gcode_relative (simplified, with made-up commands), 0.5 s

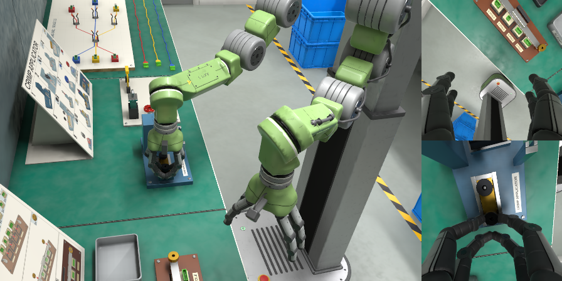R 520 91 852, 1 0 -100, -97 22 -1, 18, tips 17 -17 145, 18 17 146, -18 5 145, -18 -4 145. L 386 462 997, 0 0 -100, 65 -76 0, 126, tips 18 74 147, 18 -74 147, -18 -74 147, -18 74 147. Base. Camera 682 970 1681, -24 -74 -62, -96 26 7

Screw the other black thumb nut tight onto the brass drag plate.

T1 G91 G1 X2.8 Y-1.1 Z0.1 A0.2 B0.2 C-8.6 S2.3
